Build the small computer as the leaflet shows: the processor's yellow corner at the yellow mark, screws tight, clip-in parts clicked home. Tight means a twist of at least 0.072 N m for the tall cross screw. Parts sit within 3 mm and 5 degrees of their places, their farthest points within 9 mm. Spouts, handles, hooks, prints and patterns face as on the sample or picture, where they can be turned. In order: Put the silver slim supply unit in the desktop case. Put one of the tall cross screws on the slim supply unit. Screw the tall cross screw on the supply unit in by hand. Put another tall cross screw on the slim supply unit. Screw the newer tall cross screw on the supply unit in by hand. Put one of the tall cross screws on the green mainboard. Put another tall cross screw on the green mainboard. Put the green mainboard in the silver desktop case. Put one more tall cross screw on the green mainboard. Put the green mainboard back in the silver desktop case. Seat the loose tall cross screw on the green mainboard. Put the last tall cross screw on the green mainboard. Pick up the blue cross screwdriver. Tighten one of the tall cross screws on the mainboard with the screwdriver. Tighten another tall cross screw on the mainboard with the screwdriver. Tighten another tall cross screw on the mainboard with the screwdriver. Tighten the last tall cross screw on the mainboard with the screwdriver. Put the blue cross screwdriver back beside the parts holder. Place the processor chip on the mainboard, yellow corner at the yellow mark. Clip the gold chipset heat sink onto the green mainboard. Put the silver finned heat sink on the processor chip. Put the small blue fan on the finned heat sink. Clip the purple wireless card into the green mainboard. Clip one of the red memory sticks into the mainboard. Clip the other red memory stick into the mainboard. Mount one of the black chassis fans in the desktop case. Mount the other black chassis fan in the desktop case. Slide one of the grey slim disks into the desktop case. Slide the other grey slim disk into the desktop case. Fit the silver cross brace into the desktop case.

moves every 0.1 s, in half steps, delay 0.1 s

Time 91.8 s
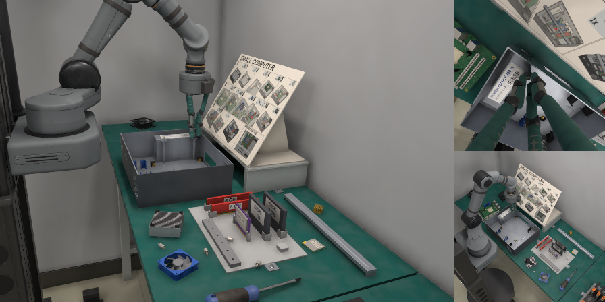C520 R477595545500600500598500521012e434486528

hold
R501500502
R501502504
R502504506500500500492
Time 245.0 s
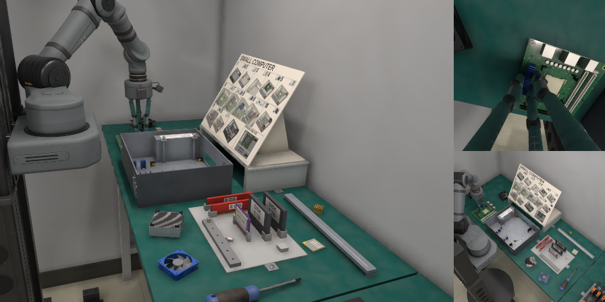C520 R421612593502600501599498487021e401498555

R500498500
R500500500
R500502500
R500504500
hold
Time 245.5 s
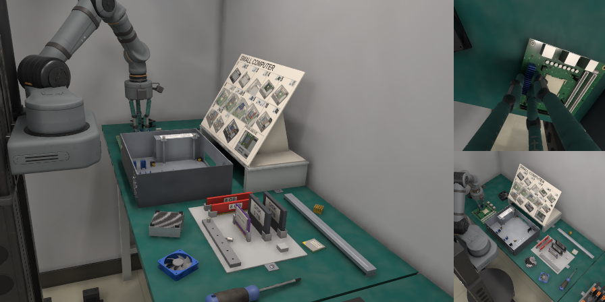C520 R421613593502600500599498487021e401498555

R500502500
R500504500500500500500
R500498500
hold
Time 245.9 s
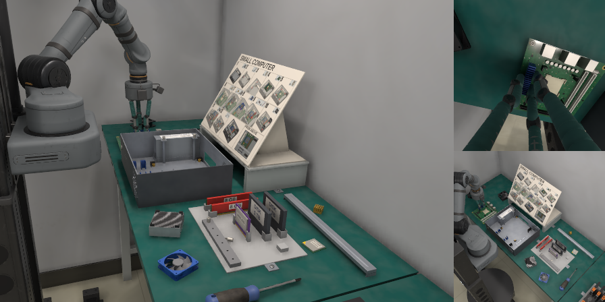C520 R421614593501600500599499487021e402499556

hold
hold
hold
hold
R500498500500500500510
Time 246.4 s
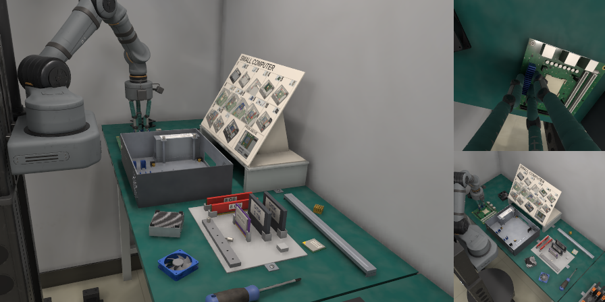C520 R421613593502600500599498487021e402498556

R500500500500500500509
hold
hold
hold
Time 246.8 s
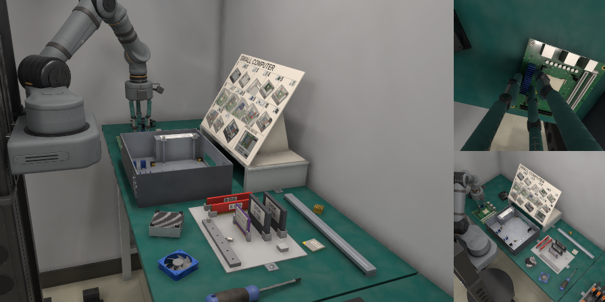C520 R421613593502600500599498487031e402498556

hold
R500484500
R500466500
R500458500501498502500
R499462498501494502500
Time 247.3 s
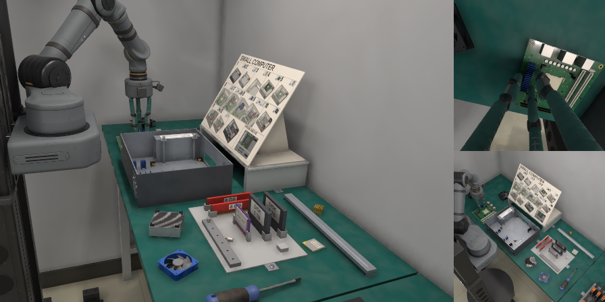C520 R421610593502600500599498487031e401496554

R505470496500482500500
R508478493500468500500
R514482488500452500500
R523482482500438500500
